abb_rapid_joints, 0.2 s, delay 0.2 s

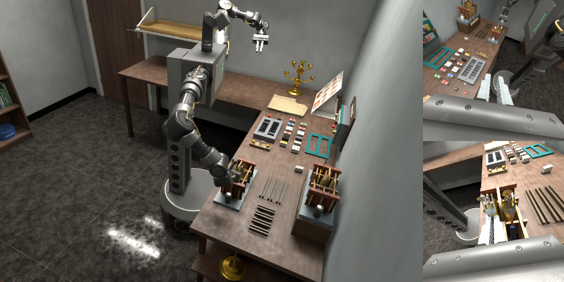R joints 90 87 -130 94 -32 53 21, 335 -463 144, 10 84 -53, 99 -12 -1, 5. L joints 21 128 -34 109 -22 79 52, 312 464 488, 6 -79 -61, -100 -5 -3, 15. Torso joints 794. Base. Camera 430 -1484 1063, -17 79 -58, 97 25 6
T_ROB_R: MoveAbsJ [90.3,87.1,-130.3,93.9,-32.5,53.4,21.4], vmax, fine, tool0;
T_ROB_R: g_MoveTo 4.7;
T_ROB_L: MoveAbsJ [21.1,127.7,-34.0,109.3,-21.9,78.6,52.3], vmax, fine, tool0;
T_ROB_L: g_MoveTo 14.7;
Set_torso [794.0];
Set_base [0.0,0.0,0.0];

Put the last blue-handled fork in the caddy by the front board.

T_ROB_R: MoveAbsJ [87.0,85.5,-131.3,92.1,-27.4,53.9,22.2], vmax, fine, tool0;
T_ROB_R: g_MoveTo 0.0;
